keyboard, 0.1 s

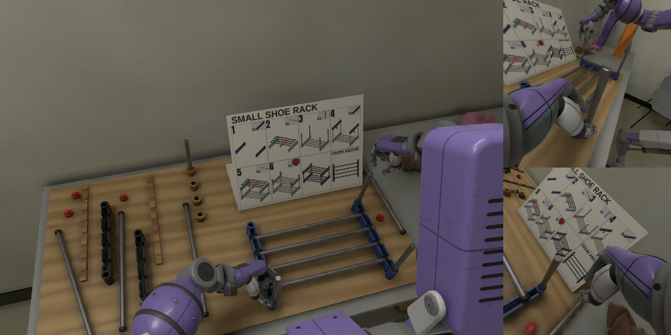R 404 825 685, 0 100 0, -64 0 76, 11, tips 15 29 124, 15 65 126, 7 43 74, -10 40 66. L 81 898 330, 57 73 -36, -50 -3 -86, 15, tips 15 -26 124, 15 -68 126, 6 -43 74, -10 -40 66. Base. Camera 982, 2 77 63, 100 -3 0

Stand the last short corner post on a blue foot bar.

R> x1 L> a6 r5 w4
